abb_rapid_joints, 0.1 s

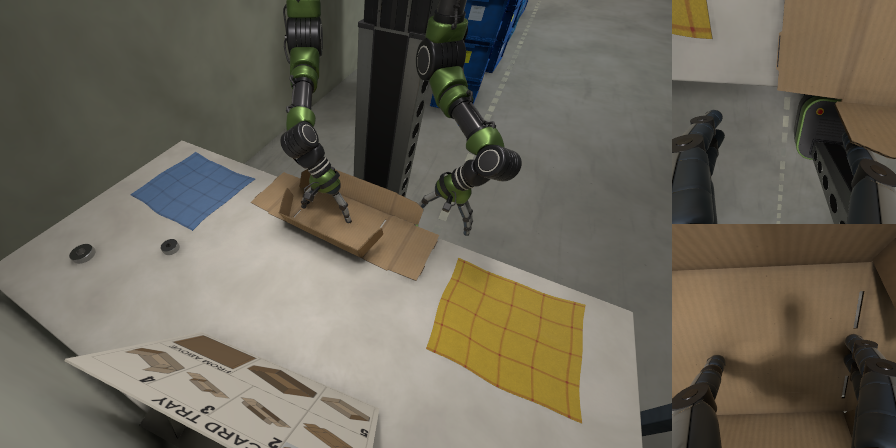R joints -33 11 62 41 -59 100, 435 79 16, 1 0 -100, 9 -100 0, 126, tips 0 -75 145, 12 74 147, -12 74 147. L joints 49 -8 87 28 -108 46, 292 386 31, 0 0 -100, 5 -100 0, 126, tips 0 75 145, 12 -74 147, -12 -74 147. Torso joints 792. Base. Camera 947 469 693, -54 -37 -76, -55 83 -2
T_ROB_R: MoveAbsJ [-32.6,11.1,62.4,41.0,-59.5,100.2], vmax, fine, tool0;
T_ROB_R: g_MoveTo 126.1;
T_ROB_R: Set_thumb [0.0,-74.8,145.5];
T_ROB_R: Set_index [11.5,73.5,146.6];
T_ROB_R: Set_middle [-11.5,74.0,146.6];
T_ROB_L: MoveAbsJ [48.5,-7.8,86.7,28.1,-107.7,45.8], vmax, fine, tool0;
T_ROB_L: g_MoveTo 126.1;
T_ROB_L: Set_thumb [0.0,74.6,145.4];
T_ROB_L: Set_index [11.5,-74.1,146.6];
T_ROB_L: Set_middle [-11.5,-73.9,146.8];
Set_torso [791.8];
Set_base [0.0,0.0,0.0];

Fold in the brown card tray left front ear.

T_ROB_R: MoveAbsJ [-32.5,11.3,60.8,41.5,-58.6,99.2], vmax, fine, tool0;
T_ROB_R: g_MoveTo 116.3;
T_ROB_R: Set_thumb [0.0,-69.8,147.5];
T_ROB_R: Set_index [11.5,68.8,147.8];
T_ROB_R: Set_middle [-11.5,65.3,149.6];
T_ROB_L: MoveAbsJ [44.7,-6.6,85.6,30.0,-105.9,49.3], vmax, fine, tool0;
T_ROB_L: g_MoveTo 126.0;
T_ROB_L: Set_thumb [0.0,75.4,145.8];
T_ROB_L: Set_index [11.5,-74.2,146.8];
T_ROB_L: Set_middle [-11.5,-73.4,146.8];
